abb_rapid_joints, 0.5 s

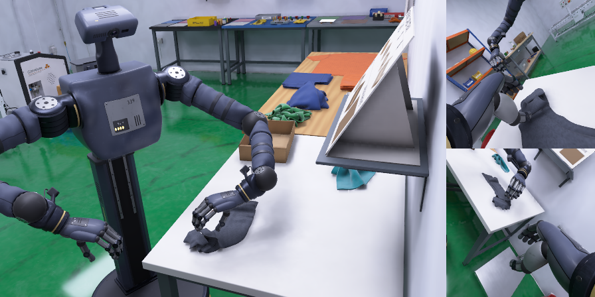R joints 69 80 -86 115 110 -36 -42, 451 -259 907, 9 15 -98, 49 85 17, 52, tips 15 13 125, 21 80 125, 4 80 125, -13 81 122, -27 83 109. L joints 58 33 -72 76 -50 70 91, 484 45 862, -16 -43 -89, 32 83 -45, 56, tips 15 -11 125, 21 -83 126, 4 -82 125, -13 -82 122, -27 -85 109. Torso joints 681. Base. Camera 1333 -475 1575, -74 52 -42, 60 79 -8
T_ROB_R: MoveAbsJ [69.3,80.1,-86.0,115.3,109.6,-36.1,-41.8], vmax, fine, tool0;
T_ROB_R: g_MoveTo 52.4;
T_ROB_R: Set_thumb [15.0,12.8,124.6];
T_ROB_R: Set_index [20.9,80.4,125.4];
T_ROB_R: Set_middle [4.2,80.0,125.4];
T_ROB_R: Set_ring [-12.5,80.7,121.8];
T_ROB_R: Set_little [-27.3,83.0,108.9];
T_ROB_L: MoveAbsJ [58.2,33.5,-72.4,75.6,-50.1,70.0,91.2], vmax, fine, tool0;
T_ROB_L: g_MoveTo 56.1;
T_ROB_L: Set_thumb [15.2,-11.3,124.5];
T_ROB_L: Set_index [21.1,-82.5,125.6];
T_ROB_L: Set_middle [4.0,-82.5,125.3];
T_ROB_L: Set_ring [-12.6,-82.3,122.1];
T_ROB_L: Set_little [-27.3,-84.8,109.0];
Set_torso [681.5];
Set_base [0.0,0.0,0.0];

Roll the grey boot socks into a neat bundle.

T_ROB_R: g_MoveTo 52.3;
T_ROB_R: Set_thumb [15.1,12.9,124.6];
T_ROB_R: Set_index [20.9,80.3,125.7];
T_ROB_R: Set_middle [4.3,79.9,125.3];
T_ROB_R: Set_ring [-12.5,80.9,121.8];
T_ROB_R: Set_little [-27.1,82.7,108.7];
T_ROB_L: MoveAbsJ [66.6,33.2,-80.1,84.7,-62.9,64.7,106.6], vmax, fine, tool0;
T_ROB_L: g_MoveTo 58.0;
T_ROB_L: Set_thumb [15.0,-10.9,124.5];
T_ROB_L: Set_index [21.1,-82.6,125.5];
T_ROB_L: Set_middle [4.0,-83.1,125.3];
T_ROB_L: Set_ring [-12.5,-84.4,122.1];
T_ROB_L: Set_little [-27.3,-85.5,108.8];
